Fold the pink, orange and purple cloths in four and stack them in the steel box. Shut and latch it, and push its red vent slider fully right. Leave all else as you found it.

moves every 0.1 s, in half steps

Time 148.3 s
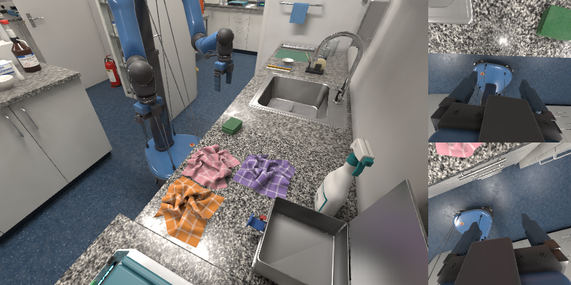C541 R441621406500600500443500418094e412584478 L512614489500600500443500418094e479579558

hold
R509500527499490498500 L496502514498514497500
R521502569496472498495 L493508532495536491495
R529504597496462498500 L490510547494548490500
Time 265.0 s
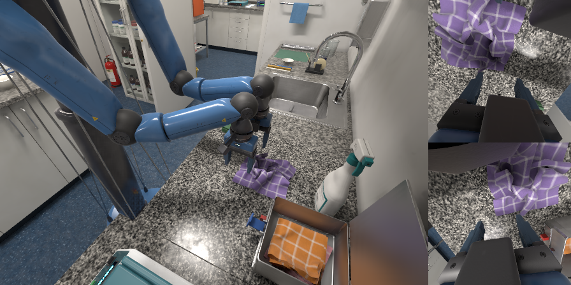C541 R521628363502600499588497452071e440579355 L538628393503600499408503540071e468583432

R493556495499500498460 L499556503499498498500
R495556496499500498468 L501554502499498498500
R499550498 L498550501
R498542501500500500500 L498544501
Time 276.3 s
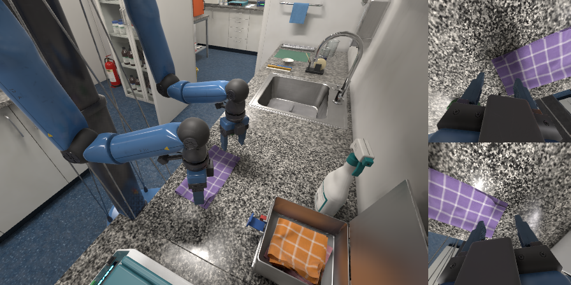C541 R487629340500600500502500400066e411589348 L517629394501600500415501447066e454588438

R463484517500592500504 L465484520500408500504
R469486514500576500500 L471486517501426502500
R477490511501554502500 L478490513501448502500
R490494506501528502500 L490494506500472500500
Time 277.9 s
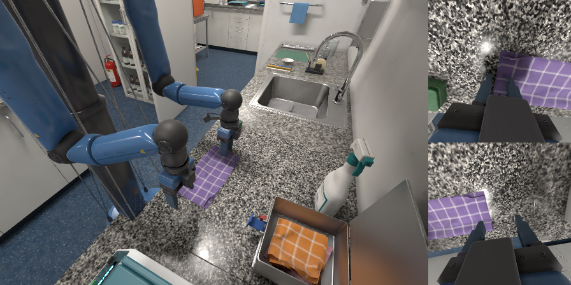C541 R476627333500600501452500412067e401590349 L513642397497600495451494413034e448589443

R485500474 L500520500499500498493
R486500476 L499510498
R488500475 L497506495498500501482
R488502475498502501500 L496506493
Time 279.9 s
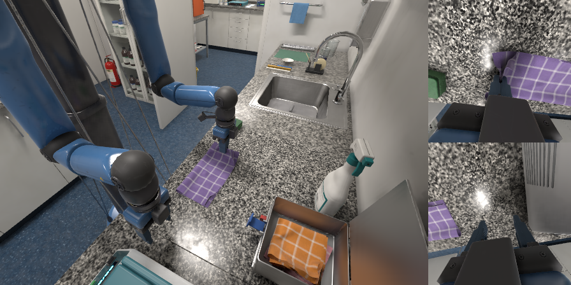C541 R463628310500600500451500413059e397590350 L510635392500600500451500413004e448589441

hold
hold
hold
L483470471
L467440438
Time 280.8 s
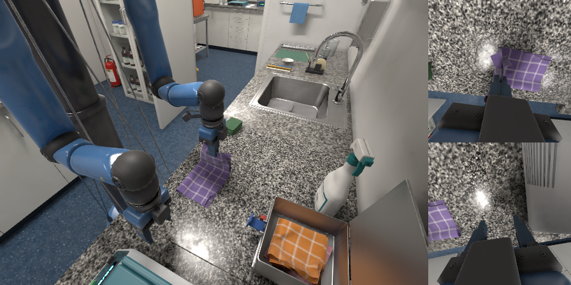C541 R463628310500600500451500413059e397590350 L498623372503600499451501413004e450588433

L452520417501500506500
L455538422
L463548432499500503500
L469554442
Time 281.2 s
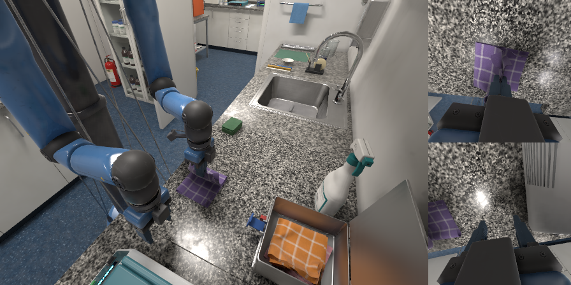C541 R463628310500600500451500413059e397590350 L489629355500600501451501413004e451585424

L476554459
L484548472500500500510
L491536484500500500507
L495522491497500499520
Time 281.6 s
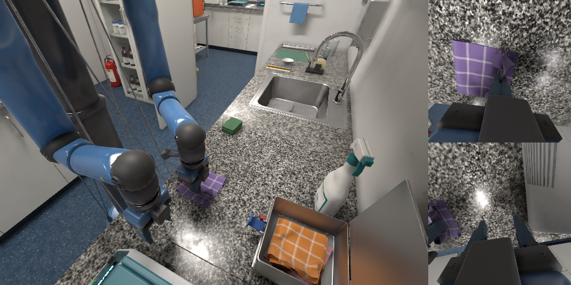C541 R463628310500600500451500413059e397590350 L485640348500600501451501413004e451584420

L496510493
L496504493500500500523
L494500490
L491500484
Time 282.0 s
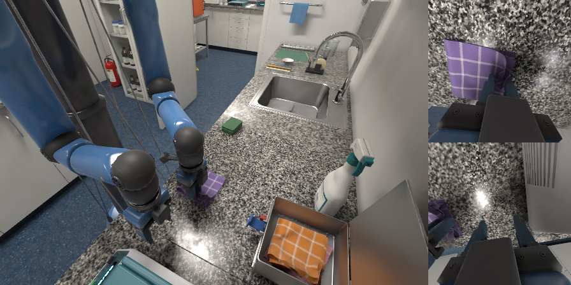C541 R463628310500600500451500413059e397590350 L483641346500600500451500413030e451584419

L487498478
L484494472500500500510
L488478475
R501500502 L492464486500504500512
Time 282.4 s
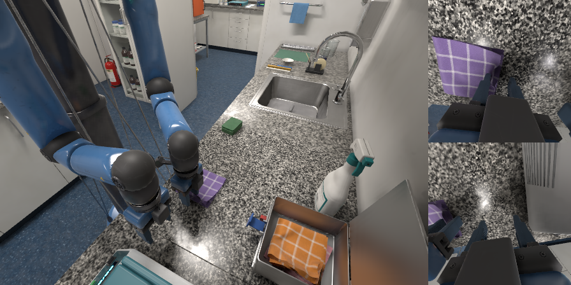C541 R463628310500600500451500413059e397590350 L481639341500600500451501413040e451582415

R506500510 L504454507500516500500
R514498524 L517454529500530500503
R524498541 L536466558500552500500
R534498554 L550480582500572500505
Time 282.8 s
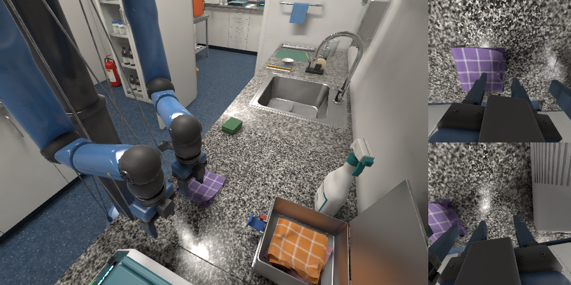C541 R466628315500600500451500413059e397590349 L484630347501600500431501427055e451584419

R537500559 L556488592501582502500
R538500561 L556488592501584502504
R537500559 L555488591500584500500
R536500558 L555488591502584499504
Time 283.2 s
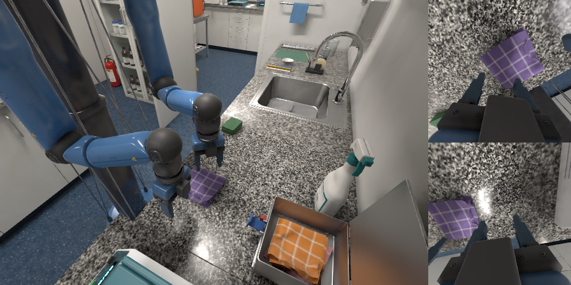C541 R474628328499600500451499413059e400590349 L497627367500600499402500482064e451587430

R538498557 L555488591502584499500
R538498557 L554488589502582499500
R530500547 L544490572501568497500
R520500535 L530494552500548496500
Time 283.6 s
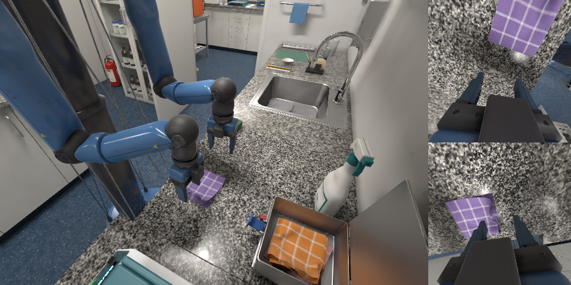C541 R482628340500600500451500413059e406590349 L508625385500600499408501539068e451588437

R510500517 L516496528501524497500
L505498509502508499503
hold
hold
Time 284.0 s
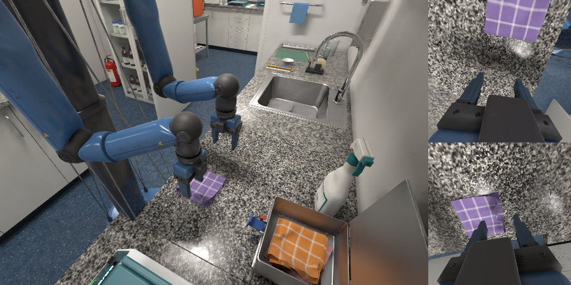C541 R483628342500600500451500413059e407590349 L510624389501600499413502550068e451589438

hold
L500500500
hold
hold
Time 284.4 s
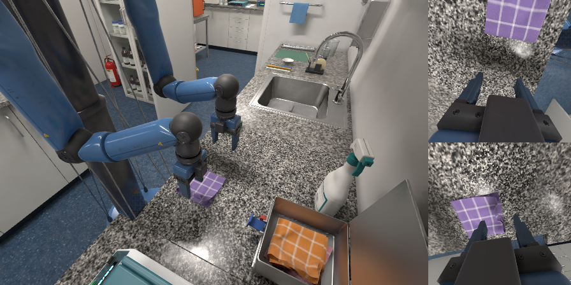C541 R484628342500600500451500413059e407590349 L510624388502600500413502550071e451589438

hold
R501516502503502498493
R502532503507502496486
R501540506509500495500
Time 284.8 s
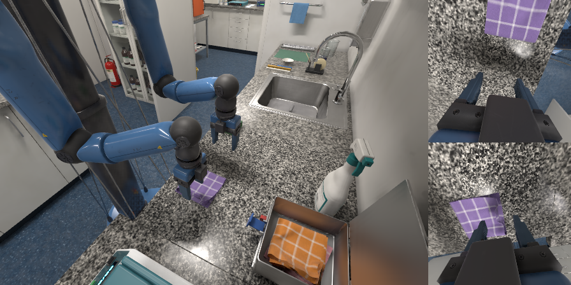C541 R484631343501600503450503413059e405590349 L510624388502600500413502550071e451589438

R501540506509498495500
R502538503505500497500
R501538502
R500534500502500499500
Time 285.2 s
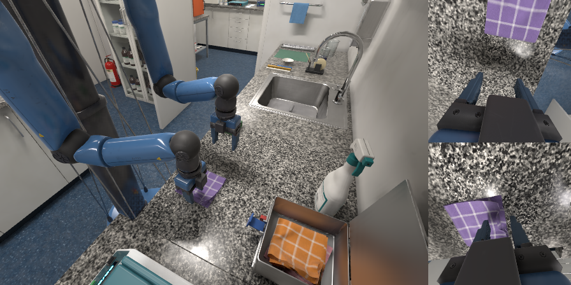C541 R484640344503600507450508413045e403590349 L510624388502600500413502550071e451589438

R500526500502500499494
R500516500 L500500500
R502506503501500497489
R503506505
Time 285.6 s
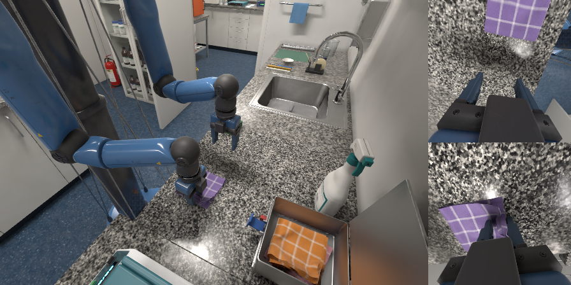C541 R484644344505600508450509414029e403590349 L510624388502600500413502550071e451588438

R502504508503500498490
R503506510504500500490
R503504510504500500490
R505504509502500499490
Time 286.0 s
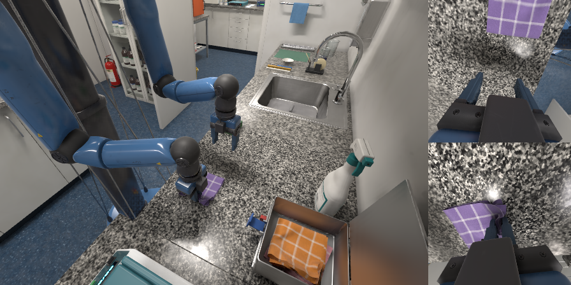C541 R485643345506599510451512414010e403590349 L510624388502600500413502550071e451589438

R502506508500500500495
R501506506500500500495
R500506504500500500495
hold
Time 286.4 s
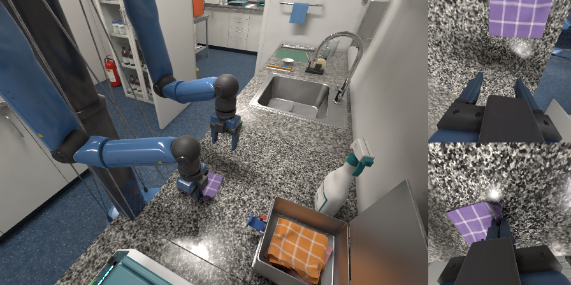C541 R486643346506599510451512414005e403590349 L510624388502600500413502550071e451589438

hold
hold
R499504503
R502492508498500504490
R507476517494500506500
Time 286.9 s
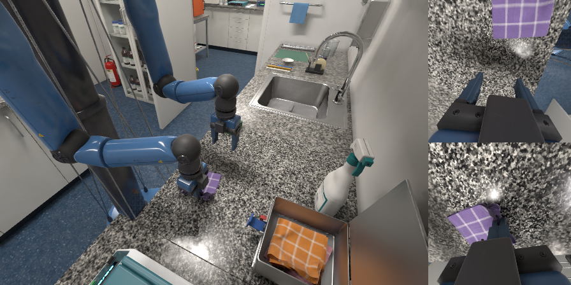C541 R486643347505599509450511414004e404590349 L510624388502600500413502550071e451589438

R514454524490498506500
R517440529488500507500
R513446527490500506500
R510462517493500504500
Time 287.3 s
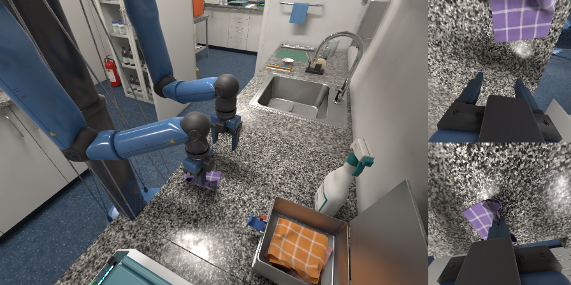C541 R489632353501600501451502413004e410589350 L510624388502600500413502550071e451589438

R505480509
hold
hold
hold
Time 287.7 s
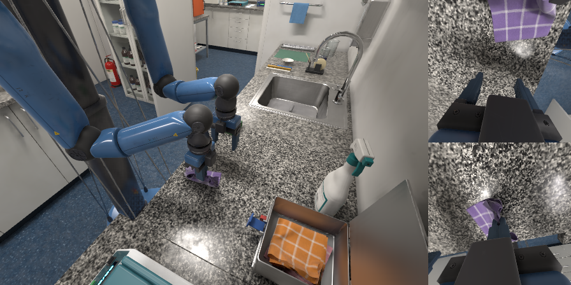C541 R490629354500600500450500413004e412589351 L510624388502600500413502550071e451589438

hold
R513458502495498491500
R525420504489498481500
R536412495486498476500
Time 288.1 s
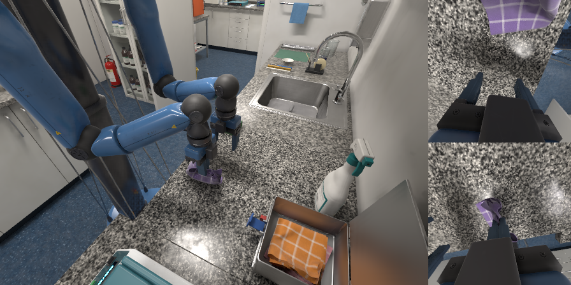C541 R493621354507600496451500413004e413589351 L510624388502600500413502550071e451589438

R544420484488496475500
R550426471489494481500
R558430461490494483500
R561434458492496486500
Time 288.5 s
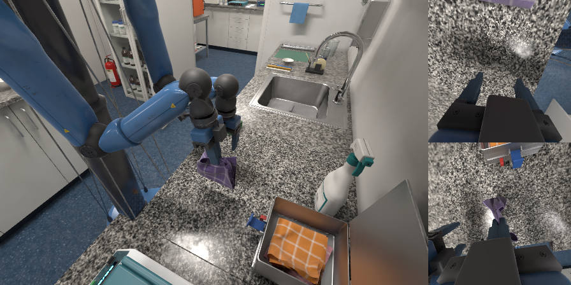C541 R504604348523597489455500411004e421587351 L510624388502600500413502550071e451589438

R561436458491496489500
R562444455493494492500
R566456455495494496500
R572474449500496504500
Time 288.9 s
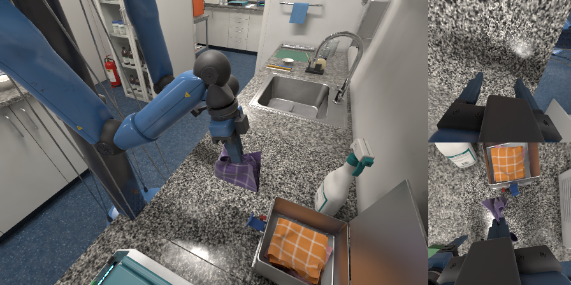C541 R518592338529594485458499409004e435582349 L510624388502600500413502550071e451589438

R577490446505496513500
R581498444509496520500
R581500444512496525500
R569500451512496525500
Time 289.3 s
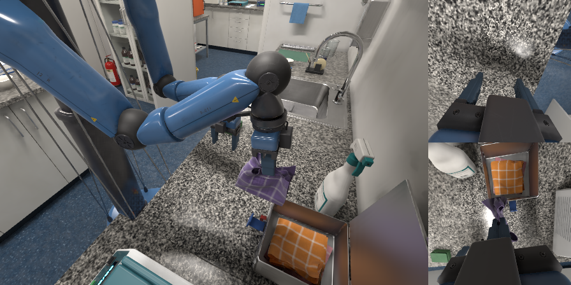C541 R535591326515599492461499408004e455568341 L510624388502600500413502550071e451589438

R556500461511498523500
R550498466510498522500
R551496464505498513500
R554498462502498503500
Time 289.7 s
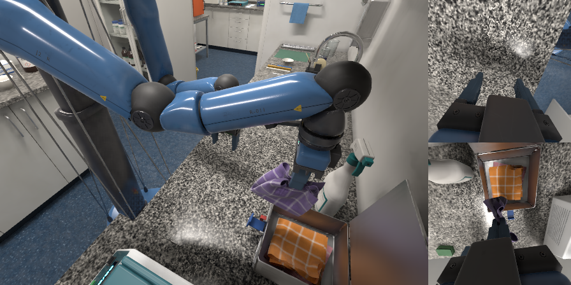C541 R547591317500600500463500407004e471548334 L510624388502600500413502550071e451589438

R555500463499496498500
R550500466496496493500
R539500475497498490500
R521500488498500492500
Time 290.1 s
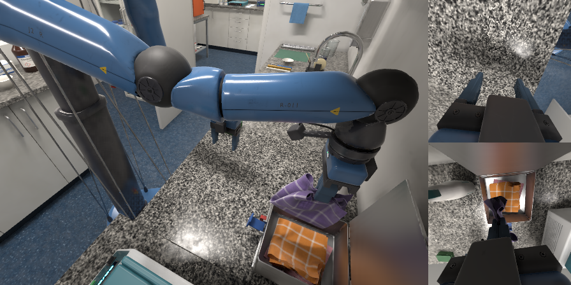C541 R558591309503600499465500406004e479532330 L510624388502600500413502550071e451589438

R505500497498500497500
hold
hold
R500500500
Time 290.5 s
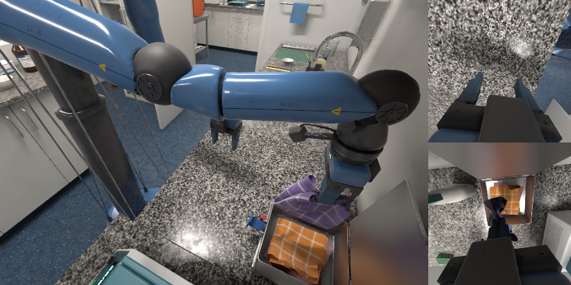C541 R559591309504600498465500406004e479532330 L510624388502600500413502550071e451589438

hold
hold
hold
hold
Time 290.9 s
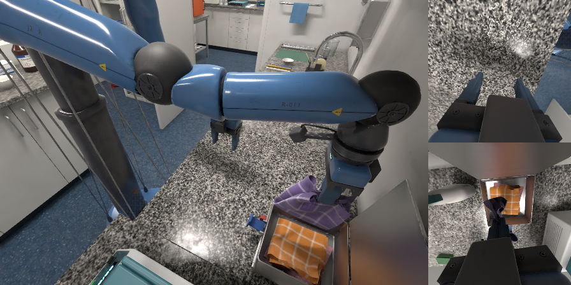C541 R559591309504600498465499406004e479532330 L510624388502600500413502550071e451589438

R510504501496506489500
R522508501491514477500
R524510502489516474500
R524510502489516474500
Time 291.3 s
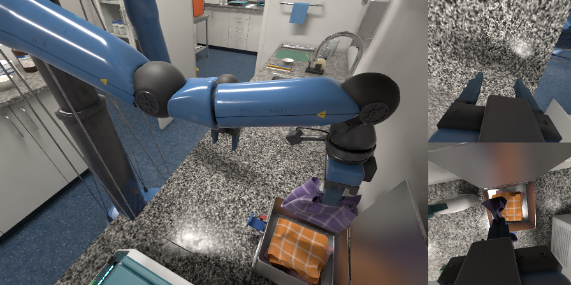C541 R563592309517598492457500410004e475541332 L510624388502600500413502550071e451589438

R520522507492512479500
R515536514495508487500
R511550519498504492500
R508556518
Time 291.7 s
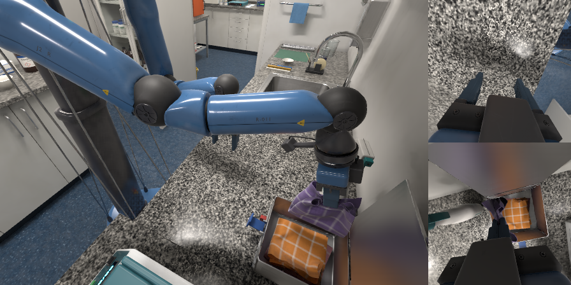C541 R566600312527595486451502413004e472548335 L510624388502600500413502550071e451589438

R500558507500500500500
R489554493
R478550474
R471544459
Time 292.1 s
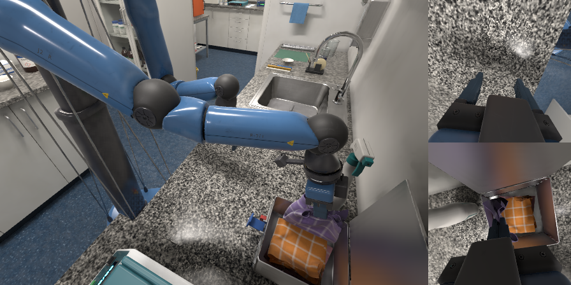C541 R564612310527595486451501413004e470550335 L510624389502600500413502550071e451589438

R468542454
R468544454
R471546459
R474544464
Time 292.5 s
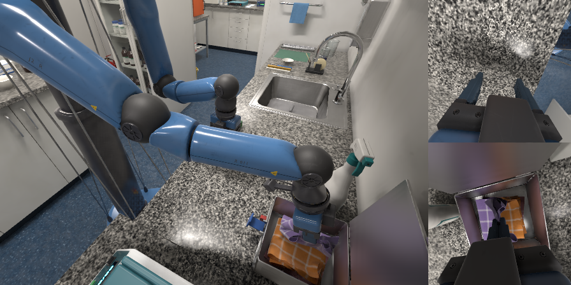C541 R558622300528595486451502413004e466555330 L510624388502600500413502550071e451589438

R476542467
R480536470500500500510
R486526476
R491516484500500500526
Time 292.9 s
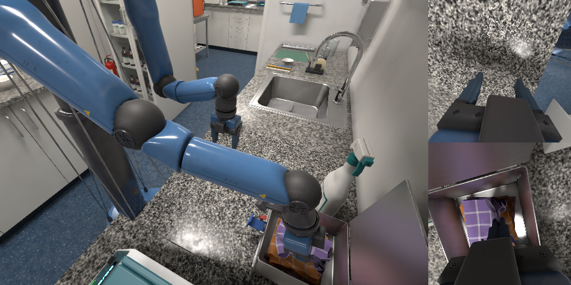C541 R553630294527595487451502413007e464556327 L510624388502600500413502550071e451589438

R496506493
R498500497500500500516
R497496495
R495492491500500500507
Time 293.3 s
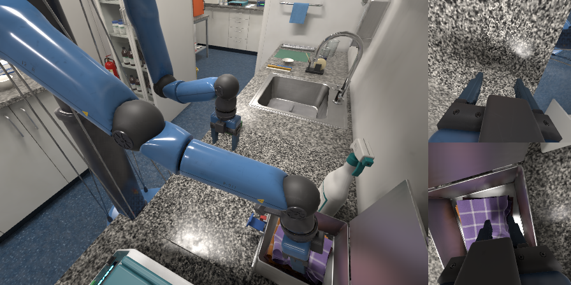C541 R553631292527595487451502413037e463556326 L510624388502600500413502550071e451589438

R494484490
R494472490
R496452498
R499436505500500500506
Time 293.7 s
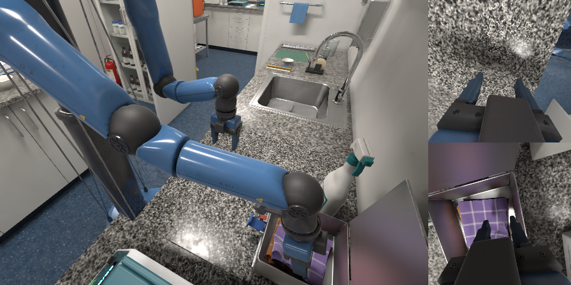C541 R552625290527595487451502413044e461558326 L510624388502600500413502550071e451589438

R500438512
R501452513
R501474509
R501490502
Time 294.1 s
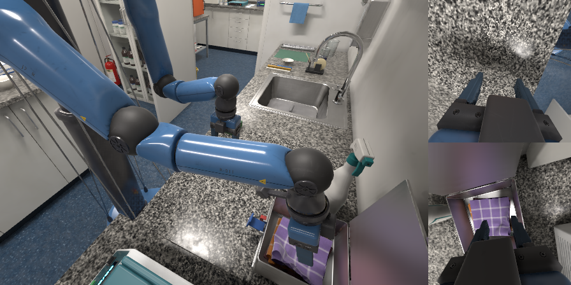C541 R552614293528595487451502413050e460560327 L510624389502600500413502550071e451589438

hold
hold
R482514506502500508482
R468526512506498515465
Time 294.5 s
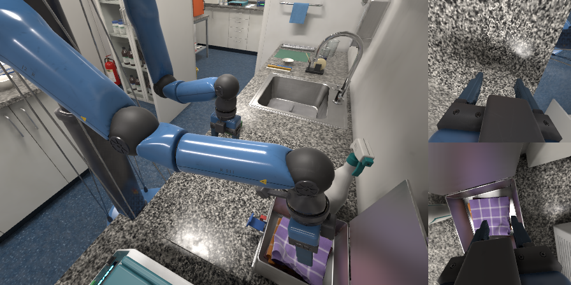C541 R550615293525596487451501413050e460560327 L510624388502600500413502550071e451589438

R462532515507498517500
R464532514507498517466
R472538512504500511500
R480542509503500505493
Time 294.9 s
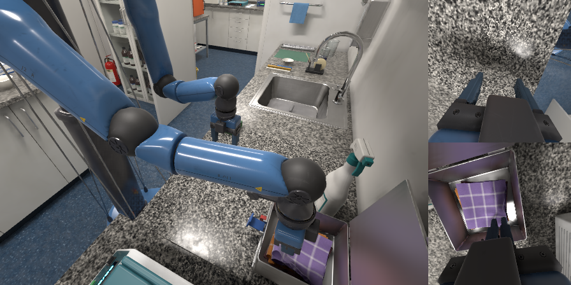C541 R543623296515599492452500412009e459561327 L510624388502600500413502550071e451589438

R483546507
R485544506
R488540507
R490536506
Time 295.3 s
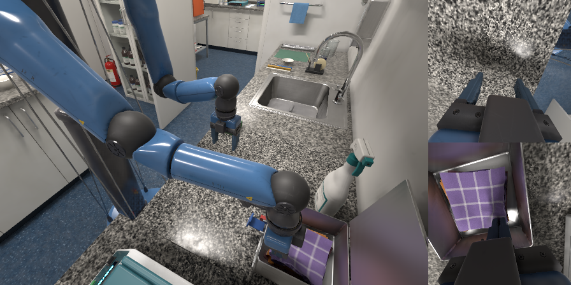C541 R540633298514599493452501412005e457563328 L510624388502600500413502550071e451589438

R492532502
R494526501
R498516501
hold
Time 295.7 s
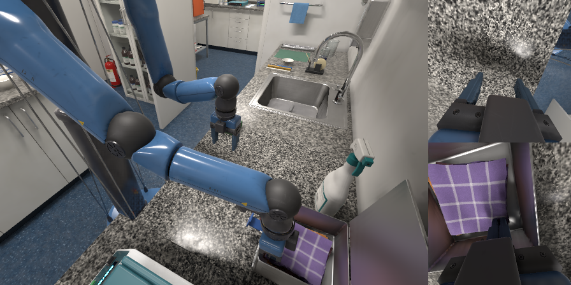C541 R539638298514599493452501412005e457563328 L510624388502600500413502550071e451589438

R500486500
R498466501500500500504
R502446499
R507430496500500500518
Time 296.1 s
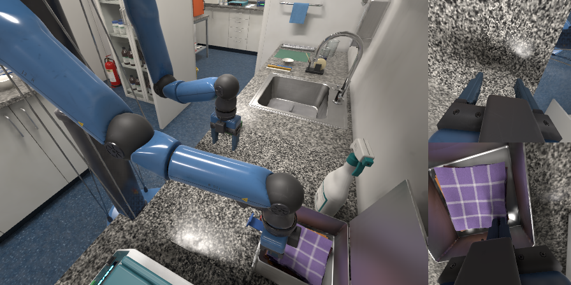C541 R539632298514599493452501412005e456565329 L510624388502600500413502550071e451589438

R516416488
R522410482500500500517
R521424485
R517446490
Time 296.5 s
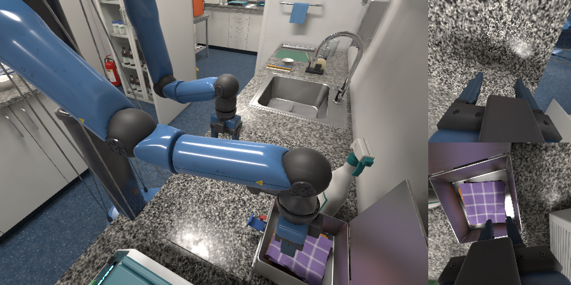C541 R543614295514599493452501412030e460560327 L510624388502600500413502550071e451589438

R509470495
hold
hold
hold
R506466494480472498503 L506498466482474497486
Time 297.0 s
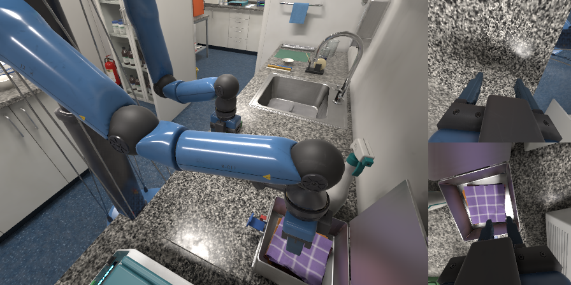C541 R544610294514599493452501412030e461558326 L510624388502600500413502550071e451589438

R512430488460442495507 L514498432465448495473
R511416487455432494500 L517498421459438494500
R511416487454432492510 L514498420459438494461
R511416487452434493500 L513496419459438494500
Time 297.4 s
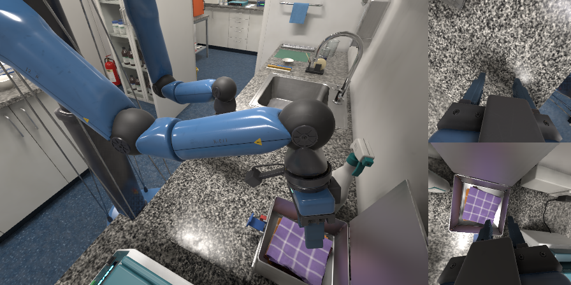C541 R547593292527592472497472404041e458563331 L513624372512596475401514506055e449589439

R513418486453434495504 L514496418459438494465
R513418486455432494500 L517496418458438492500
R513418486455432494504 L517496418458438492482
R514418485454432492500 L515498419459438494500
